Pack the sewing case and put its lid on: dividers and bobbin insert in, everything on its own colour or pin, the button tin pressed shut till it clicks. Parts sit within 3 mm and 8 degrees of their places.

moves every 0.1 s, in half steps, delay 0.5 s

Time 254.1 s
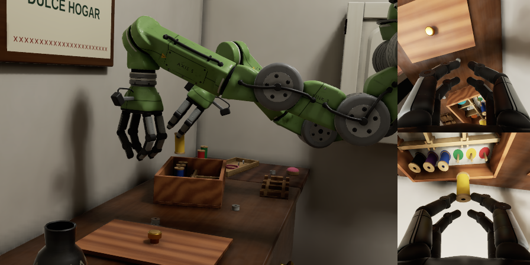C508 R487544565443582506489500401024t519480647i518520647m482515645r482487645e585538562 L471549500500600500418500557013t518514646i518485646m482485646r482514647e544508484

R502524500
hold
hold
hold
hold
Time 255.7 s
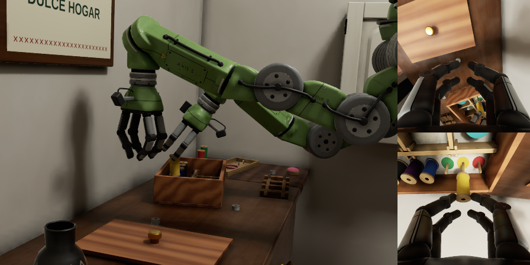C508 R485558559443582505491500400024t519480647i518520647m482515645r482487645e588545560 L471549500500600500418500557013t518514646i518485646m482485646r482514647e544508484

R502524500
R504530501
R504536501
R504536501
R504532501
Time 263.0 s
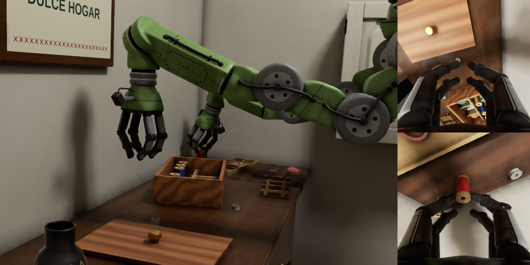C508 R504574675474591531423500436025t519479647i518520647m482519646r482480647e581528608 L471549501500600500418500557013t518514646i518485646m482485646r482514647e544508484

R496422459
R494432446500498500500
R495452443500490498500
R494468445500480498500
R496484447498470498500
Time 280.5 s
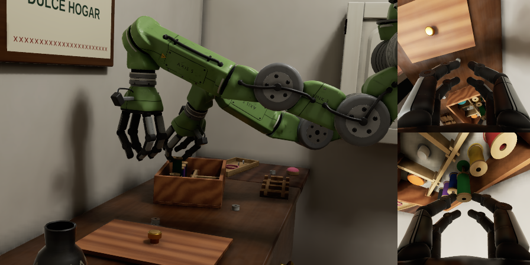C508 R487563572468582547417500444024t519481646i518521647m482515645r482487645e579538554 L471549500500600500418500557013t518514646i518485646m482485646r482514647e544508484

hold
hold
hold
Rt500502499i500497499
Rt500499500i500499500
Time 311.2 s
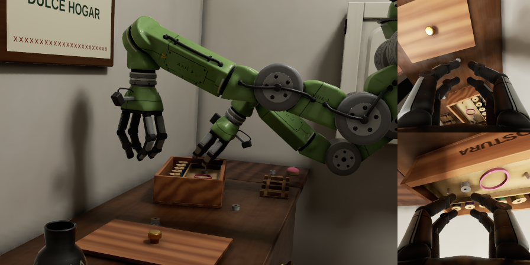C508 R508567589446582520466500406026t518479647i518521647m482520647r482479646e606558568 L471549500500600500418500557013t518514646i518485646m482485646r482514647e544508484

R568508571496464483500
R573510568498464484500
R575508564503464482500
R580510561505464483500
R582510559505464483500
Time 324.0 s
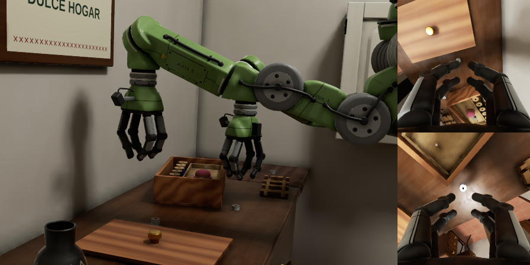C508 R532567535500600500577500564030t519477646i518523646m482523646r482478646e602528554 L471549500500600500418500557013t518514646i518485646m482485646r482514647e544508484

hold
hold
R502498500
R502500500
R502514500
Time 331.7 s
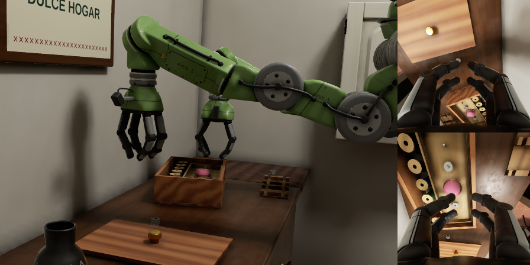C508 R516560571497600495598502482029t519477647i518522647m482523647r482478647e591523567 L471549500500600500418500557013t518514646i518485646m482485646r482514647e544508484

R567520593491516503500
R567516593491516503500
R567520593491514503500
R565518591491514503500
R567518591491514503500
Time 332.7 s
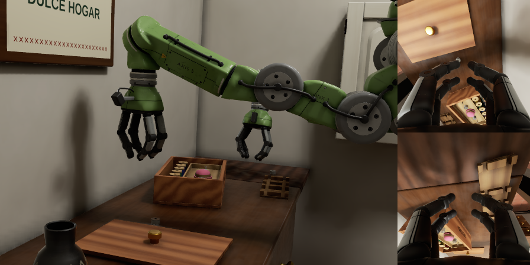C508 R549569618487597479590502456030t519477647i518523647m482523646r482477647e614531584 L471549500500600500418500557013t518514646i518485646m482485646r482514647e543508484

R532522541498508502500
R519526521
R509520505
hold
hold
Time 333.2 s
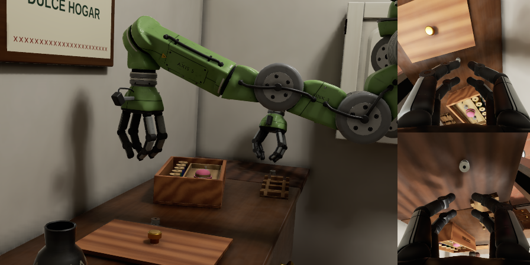C508 R565574641482594473584500445030t519477647i518523647m482523646r482477647e618530595 L471549501500600500418500557013t518514646i518485646m482485646r482514647e543508484

hold
hold
hold
hold
R501498494
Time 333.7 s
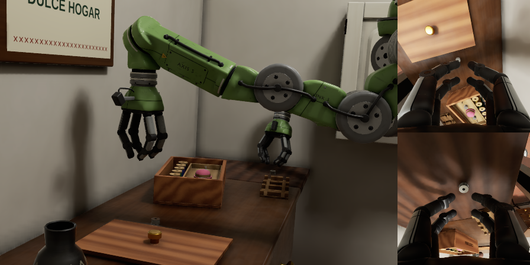C508 R569579648480594472582500443030t519477647i518523647m482523646r482477647e619531598 L471549501500600500418500557013t518514646i518485646m482485646r482514647e543508484

hold
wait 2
R502516498
R502530498
R504536499
R502526498500500500500
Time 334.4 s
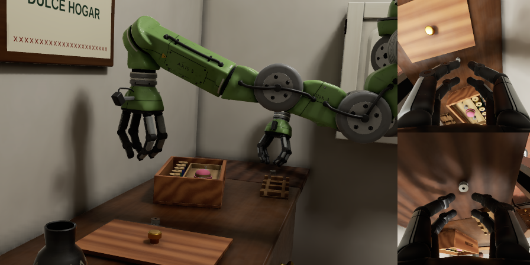C508 R569579647480594472582500443030t519477647i518523647m482523646r482477647e619531597 L471549501500600500418500557013t518514646i518485646m482485646r482514647e543508484

R502516498
hold
hold
Rt500503500i500497500m500498500r500503500
Rt500505500i500495500m500496500r500505500
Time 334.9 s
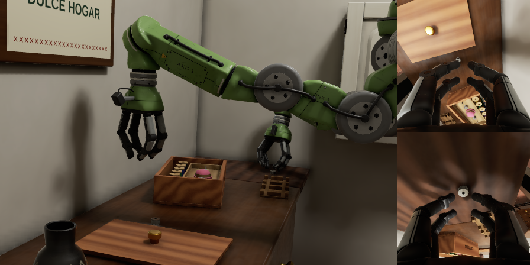C508 R569584647480594472582500443030t519477647i518523647m482523646r482477647e619534597 L471549501500600500418500557013t518514646i518485646m482485646r482514647e543508484

Rt500505500i500495500m500496500
Rt500505500i500495500m500496500r500505500
Rt500504500i500496500m500496500r500505500
Rm500496500
Rt500502499i500496498m500498499r500502499
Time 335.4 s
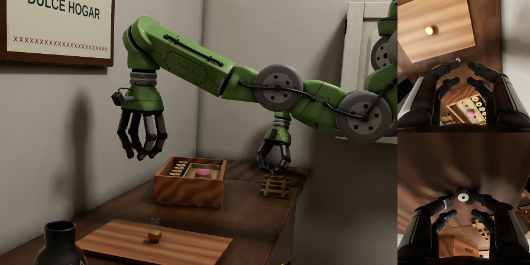C508 R569586647480594472582500443027t519478647i518522647m482522646r482478647e619535597 L471549501500600500418500557013t518514646i518485646m482485646r482514647e543508484

hold
R501496496t500504499i500494498m500498499r500503499
R495482491i500495499
R484466483500498500500r500502500
R461458464500490500500
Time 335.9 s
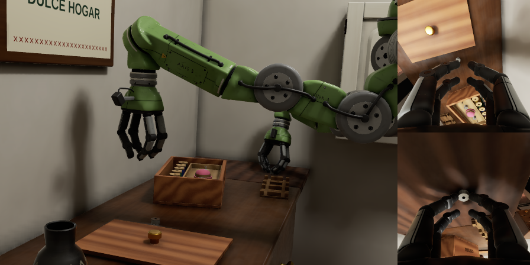C508 R569586647480594472582500443017t519484647i518517647m482516646r482485647e619535597 L471549501500600500418500557013t518514646i518485646m482485646r482514647e543508484

R440460442500484500500
R426462428500480500500
R420462425500478500500
R418462425500478500500
R418460425498480500500
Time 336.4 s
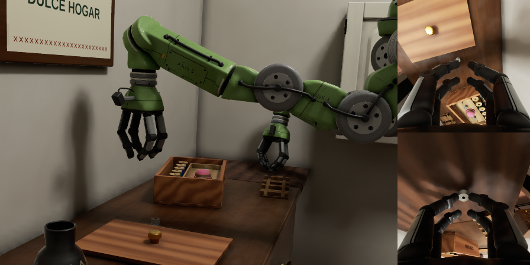C508 R567583646480594472582500443016t519484647i518516647m482514645r482488646e618534597 L471549501500600500418500557013t518514646i518485646m482485646r482514647e543508484

R420460425498480502500
R420460425500480502500
R420460425500480502500
R420460425500480502500
R420460425500480502500
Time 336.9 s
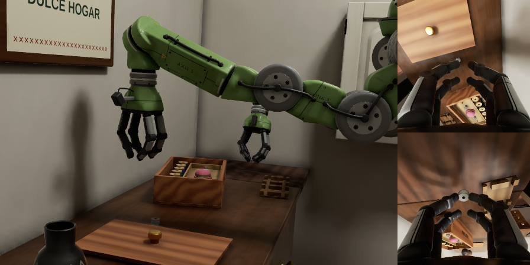C508 R547572627487594469591500459016t519484647i518516647m482514645r482488646e610529593 L471549500500600500418500557013t518514646i518485646m482485646r482514647e543508484

R422462428500480502500
R434474439500480502500
R449490452500480502500
R463512464e463496492
R474532474500496502500e475514492
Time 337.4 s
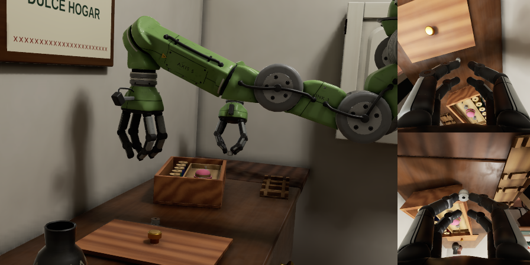C508 R526563608493594467597500477016t519484647i518516647m482514645r482488646e597522590 L471549500500600500418500557013t518514646i518485646m482485646r482514647e544508484

R486542484
R495540493
R500524498
hold
hold
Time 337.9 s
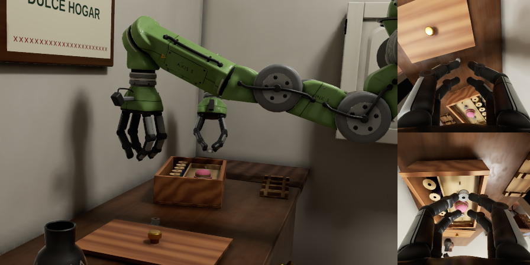C508 R511561595498594466600499491016t519484647i518516647m482514645r482488646e583516587 L471550500500600500418500557013t518514646i518485646m482485646r482514647e544508484

hold
hold
hold
R504500501
hold
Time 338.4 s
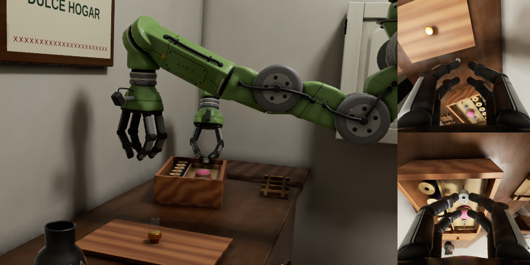C508 R509567593497594466600500491016t519484647i518516647m482514645r482488646e582521586 L471549500500600500418500557013t518514646i518485646m482485646r482514647e544509484

R504498501
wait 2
R502506498
R502514498
R502518498
R502518498
R502520498
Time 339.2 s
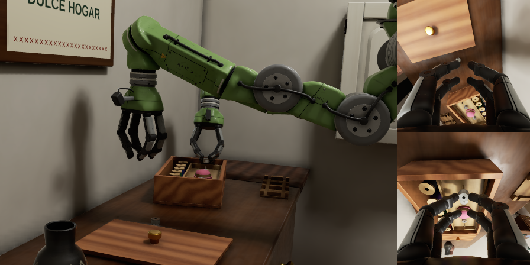C508 R509567594497594466600500491016t519484647i518516647m482514645r482488646e582521586 L471549500500600500418500557013t518514646i518485646m482485646r482514647e544509484

R504522499
R504514501
R504504501
hold
hold
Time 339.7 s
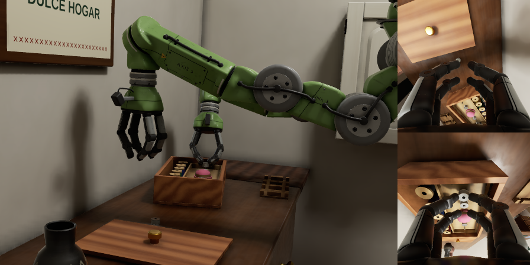C508 R509571593497594466600500491016t519484647i518516647m482514645r482488646e582523586 L471549500500600500418500557013t518514646i518485646m482485646r482514647e543509484

Rt500502499i500498499
Rt500499500i500499500
Ri500501500m500501500r500499500
Rt500498500i500502500m500502500r500498500
Rt500498500i500503500m500503500r500497500
Rt500497500i500503500m500504500r500496500
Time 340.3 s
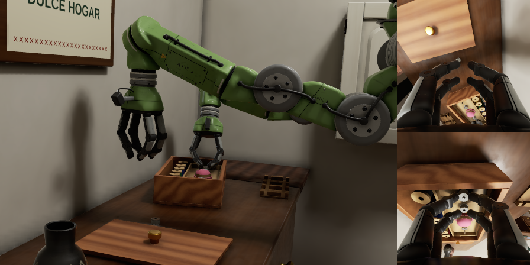C508 R509574593497594466600500491016t519484647i518516647m482514645r482488646e583525586 L471549500500600500418500557013t518514646i518485646m482485646r482514647e544509484

Rt500496500i500503500m500504501r500494501
hold
Rt500499500m500503501r500496501
hold
R502490500r500498500 L504496501
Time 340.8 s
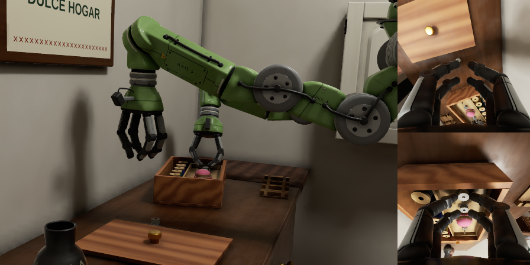C508 R509574593497594466600500491021t519482647i518519647m482516645r482486646e583525586 L471549500500600500418500557013t518514646i518485646m482485646r482514647e543509484

R503474505 L508490501502496500500
R503456521 L512498504509490497500t500506500i500494500m500494500r500506500
R502444543 L516520504513480496500t500509500i500492500m500492500r500509500
R499438561e485466520 L519542505517474494500e506532485
R498436568 L521556509519470493500e513538484
R499436571 L521560509522470491500
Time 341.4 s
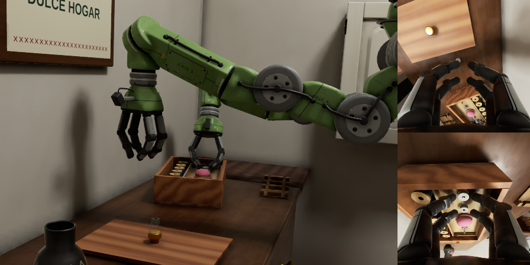C508 R509574594497594466600500491026t519479647i518521647m482520646r482480647e583525586 L471549500500600500418500557013t518514646i518485646m482485646r482514647e543509484

R500438567 L521560509521468493500
R502450555 L525562510521468493500
R502462539 L523560508519470493500
R503476523e489482517 L521552505517474493500e507538491
R503490507e493498509 L516540504515478494500
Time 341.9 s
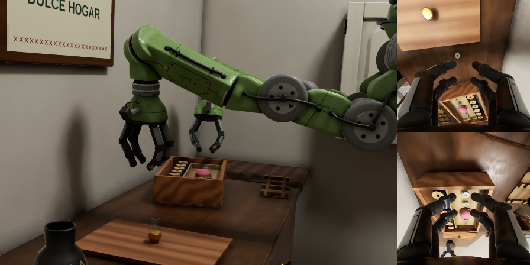C508 R509561605497594466600500491026t519479647i518521647m482521646r482479647e579516592 L474556502503599512409498542029t518523646i518478646m482478646r482523647e546514481

L510534503510484498500
L508538501
R502496498 L504526501
hold
hold
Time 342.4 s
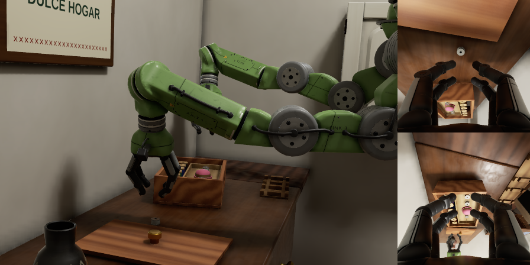C508 R508549618497594466600500491026t519479647i518521647m482521646r482479647e576504600 L479571506504595529401499516030t518523646i518478646m482477646r482523647e551530477

hold
hold
hold
L502500498
hold
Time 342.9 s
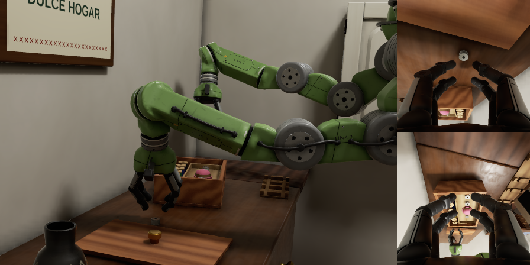C508 R508549618497594466600500491026t519479647i518521647m482521646r482479647e576504600 L480579506503594534400500509030t518523646i518478646m482477646r482523647e554536476

R505498497
hold
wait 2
L504514503502500500500
R502498498 L505530505
L505536505
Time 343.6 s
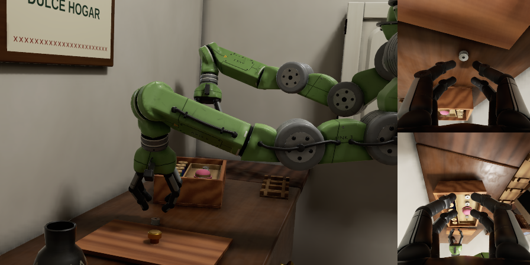C508 R508549618497594466600500491026t519479647i518521647m482521646r482479647e576504600 L480579506503594534400500509030t518523646i518478646m482477646r482523647e554536476

L504528501
L502516498
L502504498
hold
Lt500498500i500502500m500502500r500497500
Lt500496500i500504500m500504500r500495500
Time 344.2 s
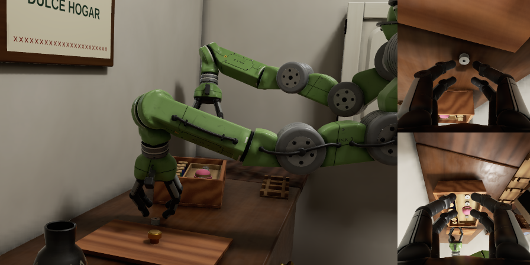C508 R508549618497594466600500491026t519479647i518521647m482521646r482479647e576504600 L481583507503594535400500509030t518523646i518478646m482477646r482523647e555538476

Lt500496500m500504500r500495500
Lt500496500i500504500m500504500r500495500
Lt500496500i500504500m500504500r500495500
Lt500496500i500504500m500504500
Lt500498499i500503499m500503499r500497498
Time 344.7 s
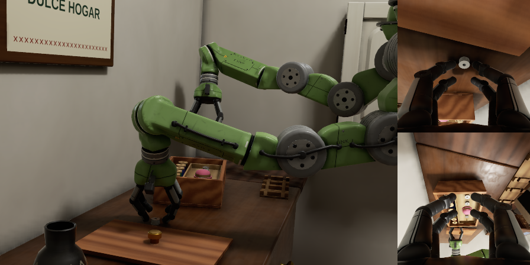C508 R508549618497594466600500491026t519479647i518521647m482521646r482479647e576504600 L481586507503594535400500509028t518522646i518478646m482478646r482522647e555539476

Lt500499499r500498499
L502496498t500497499i500504499m500503499r500497499
L504478501m500502500
L505458505
L512442516
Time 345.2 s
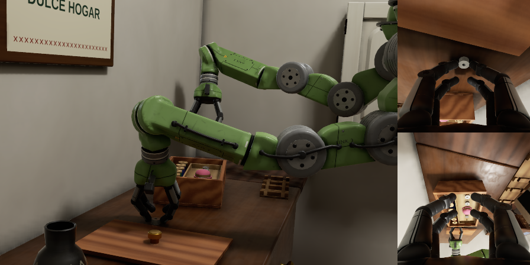C508 R508549618497594466600500491026t519479647i518521647m482521646r482479647e576504600 L481586507503594535400500509019t518517647i518483647m482484646r482515647e555539476

L520438529i500504499
L531442551
L542454569
L548464582
L551468589
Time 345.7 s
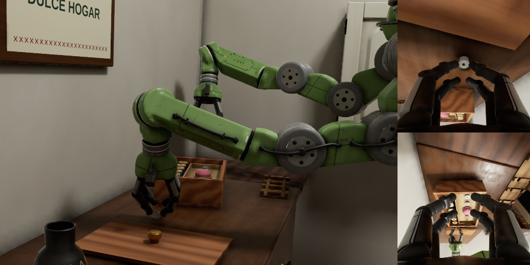C508 R508549618497594466600500491026t519479647i518521647m482521646r482479647e576504600 L481581508503594535400500509017t518516646i518483647m482487646r482512645e555538476

L553470591
L553472589
L550472586
L548474582
L540490567
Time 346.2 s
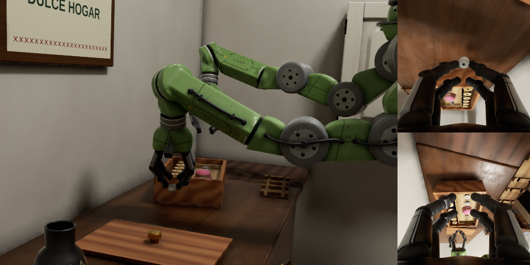C508 R508549618497594466600500491026t519479647i518521647m482521646r482479647e576504600 L490568524502594534400499509017t518516646i518484646m482487646r482512645e558535482

L531508551
L520524529
L510530512
L504522501
hold
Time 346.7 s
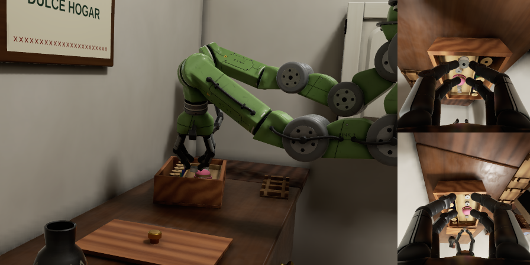C508 R508549618497594466600500491026t519479647i518521647m482521646r482479647e576504600 L502562547503594534400500509017t518516646i518484646m482487646r482512645e563535492

hold
hold
L504506499
L504514499
L503518496
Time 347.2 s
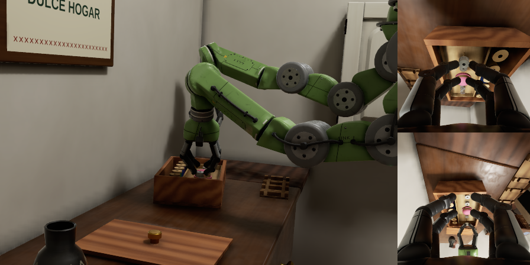C508 R508549618497594466600500491026t519479647i518521647m482521646r482479647e576504600 L505567553503594534400500509017t518516646i518484646m482487646r482512645e565538495

L501518496
L502520498
L504522501
L504514501
hold
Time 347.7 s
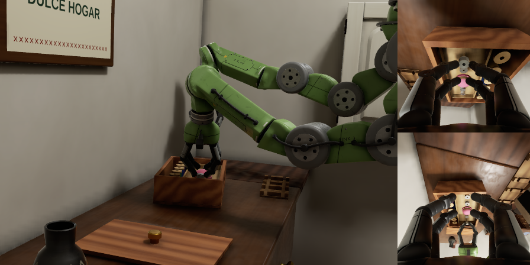C508 R508549618497594466600500491026t519479647i518521647m482521646r482479647e576504600 L506569553503594535400500509017t518516646i518484646m482487646r482512645e565539494

hold
hold
Lt500499500i500502500
Lt500499500i500500501
Lt500501500i500499500m500499500r500501500
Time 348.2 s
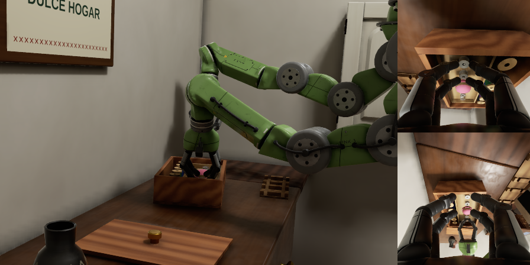C508 R508549618497594466600500491026t519479647i518521647m482521646r482479647e576504600 L506574553503594535400500509017t518516646i518484646m482487646r482512645e566542494

Lt500502500i500498500m500498500r500502500
Lt500503500i500498499m500497500r500503500
Lt500503500i500497500m500496500r500504500
Li500497500m500495501r500506501
Lm500495501r500506501
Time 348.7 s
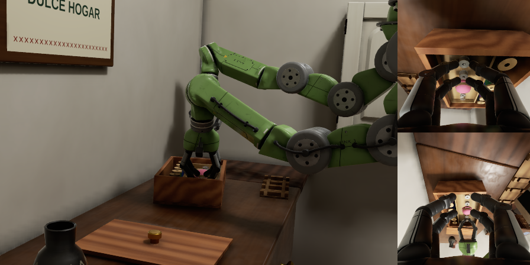C508 R508549618497594466600500491026t519479647i518521647m482521646r482479647e576504600 L506574553503594535400500509018t518517647i518483647m482487646r482512645e566542494

hold
hold
L501488496
L501468494m500499500r500501500
L497452481
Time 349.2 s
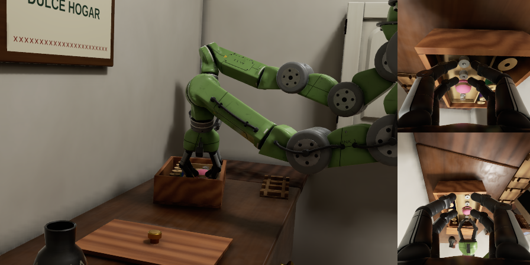C508 R508549618497594466600500491026t519479647i518521647m482521646r482479647e576504600 L506574553503594535400500509025t518521647i518480647m482482646r482517646e566542494

L492446462
L485458437494500499500t500505500i500495500m500495500r500506500
L480480416488498500500t500506500i500494500m500494500
L476498401484498502500r500506500
L473510395484500502500
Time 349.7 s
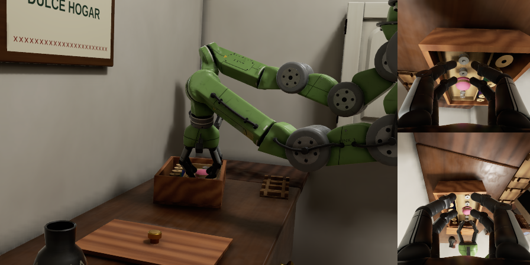C508 R508549618497594466600500491026t519479647i518521647m482521646r482479647e576504600 L506570553503594535400500509026t518521647i518479647m482480647r482520646e566541494

L474512393484500500500t500501500
L474514391484498500500
L474514393486498502500
L474516393486498502500
L474514393486500502500
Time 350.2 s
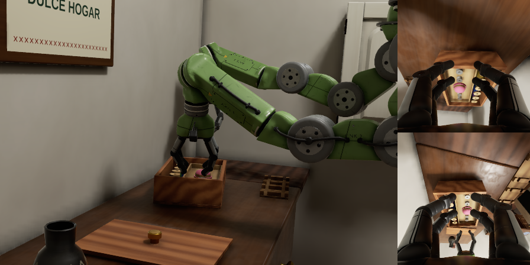C508 R508549618497594466600500491026t519479647i518521647m482521646r482479647e576504600 L501564534502596527400499508037t518526647i518474647m482474647r482526646e565535489

L474512391486500502500
L474512393486498502500
L474514393484498502500
L476514401486498500500
L481514414486498500500e483490479
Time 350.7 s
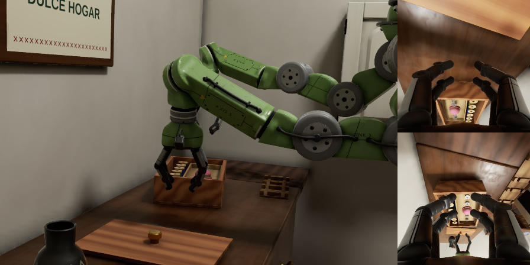C508 R508549618497594466600500491026t519479647i518521647m482521646r482479647e576504600 L493568506501599516400500507038t518527647i518473647m482473647r482527646e564532480

L486516435490500502500
L492524460
L499524482498500502500
L501512494
hold
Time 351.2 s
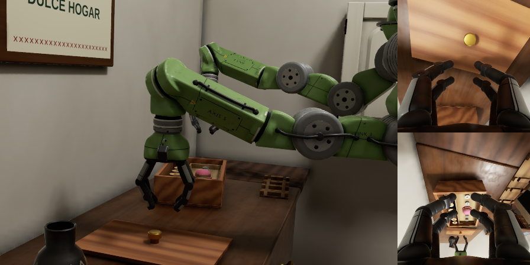C508 R508549618497594466600500491026t519479647i518521647m482521646r482479647e576504600 L487571482501600505400500506038t518527647i518473647m482473647r482527646e561530473

hold
hold
hold
L500508500
L498520500
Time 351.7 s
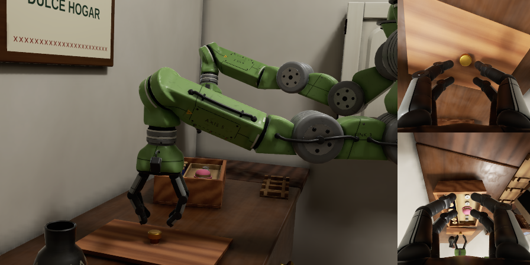C508 R508549618497594466600500491026t519479647i518521647m482521646r482479647e576504600 L484576472500600500400500506038t518527647i518473647m482473647r482527646e560531470

L498526500
L498522500
L500520500
L502518500
L504512499
hold
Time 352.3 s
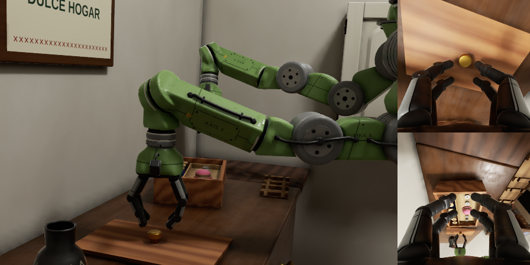C508 R508549618497594466600500491026t519479647i518521647m482521646r482479647e576504600 L484578472500600500400500505038t518527647i518473647m482473647r482527646e560532470

hold
Lt500497500i500504500m500503500r500498500
Lt500491500i500509500m500508500r500492500
Lt500488500i500512500m500512500r500489500
Lt500495500i500506500m500510500r500489500
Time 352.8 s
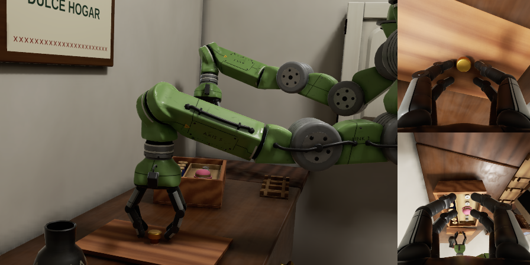C508 R508549618497594466600500491026t519479647i518521647m482521646r482479647e576504600 L483584473500600500400500506038t518527647i518473647m482473647r482527646e560535470

Lt500500499i500501499m500505500r500495500
Lt500498499i500504499m500501500
Lt500490497i500513496m500508497r500493497
Lt500483494i500522492m500517492r500484493
L502494500t500479492i500528488m500523489r500478490
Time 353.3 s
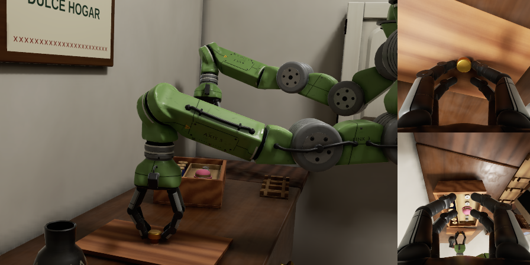C508 R508549618497594466600500491026t519479647i518521647m482521646r482479647e576504600 L483584472500600500400500506024t518520647i518480648m482482647r482520646e560535470

L504476503m500516492r500484492
L503452505
L506430515r500488494
L510420528
L514430543498502500500
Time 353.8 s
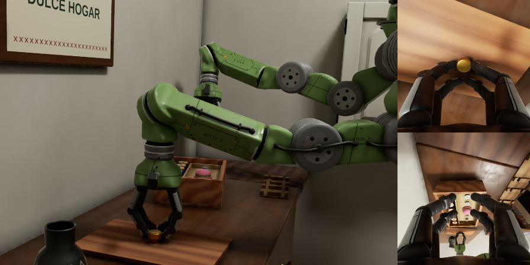C508 R508549618497594466600500491026t519479647i518521647m482521646r482479647e576504600 L483584472500600500400500506022t518519647i518481647m482494643r482507643e560535470

L513446548498508498500t500482493i500527489m500511495r500489495
L513464550500520498500
L513474550500532500500
L517482563500538500500t500483493i500525489m500510495r500490495
L520484580500540500500m500509496r500491496
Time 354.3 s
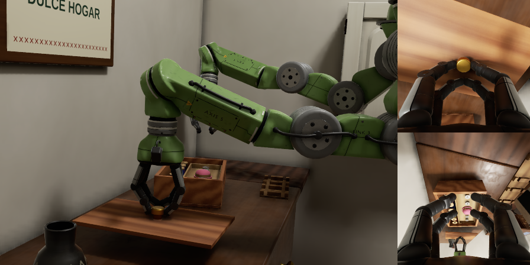C508 R508549617497594466600500491026t519479647i518521647m482521646r482479647e576504600 L484570476499600500400499505021t518518647i518481647m482495642r482506642e560529471

L524484595500542500500t500484493i500523490m500508496r500492496
L527484603500542500500t500485494
L526484607502540500500m500507497r500493497
L524484607502540500500
L525486605500540500500i500522491
